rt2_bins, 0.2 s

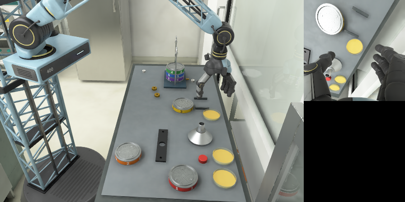R 824 269 139, -1 -1 -100, 73 69 -1, 114, tips 0 -69 176, 30 67 179, 0 68 178, -30 67 178. Base. Camera 1009 -757 787, -36 74 -57, 90 43 -1

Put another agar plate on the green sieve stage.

0 133 123 96 128 128 127 64 128 128 128 128 128 128 128 128 128 128 128 128 128 128 128
